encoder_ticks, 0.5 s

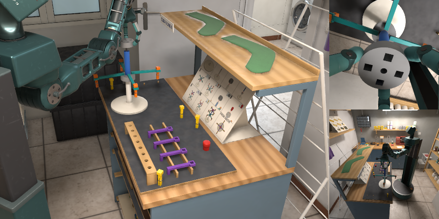R joints -5 85 57 20 -105 161, 668 82 338, 0 0 -100, -82 -57 0, 62, tips 0 -39 152, 34 19 152, -35 20 152. Torso joints 606. Base. Camera -533 -722 834, 77 39 -51, 46 -89 1
1996,3012,2698,2271,851,3881,62,0,-39,152,34,19,152,-35,20,152,606,0,0,2048

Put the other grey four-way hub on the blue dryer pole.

1996,2993,2711,2270,856,3879,47,0,-28,149,20,12,148,-20,12,149,606,0,0,2048
